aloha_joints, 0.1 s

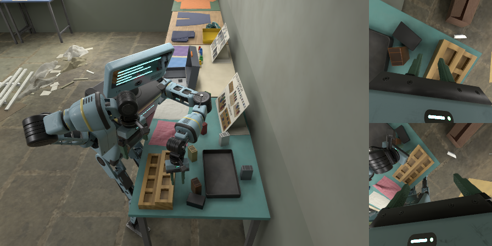R joints 12 133 47 111 -39 97 -132, 338 -270 1264, 0 0 -100, 0 -100 0, 110. L joints 116 -1 -99 90 85 -69 43, 438 -134 946, 14 -21 -97, -76 -64 3, 40. Torso joints 441. Base. Camera 882 -768 1975, -41 65 -64, 86 52 -2
[2.027, -0.026, -1.719, 1.570, 1.483, -1.213, 0.759, 0.36, 0.205, 2.325, 0.820, 1.945, -0.687, 1.690, -2.311, 1.00, 0.441, 0.000, 0.000, 0.000]

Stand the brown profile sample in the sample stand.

[2.029, 0.001, -1.743, 1.486, 1.569, -1.273, 0.727, 0.43, 0.205, 2.325, 0.819, 1.945, -0.687, 1.689, -2.312, 1.00, 0.441, 0.000, 0.000, 0.000]
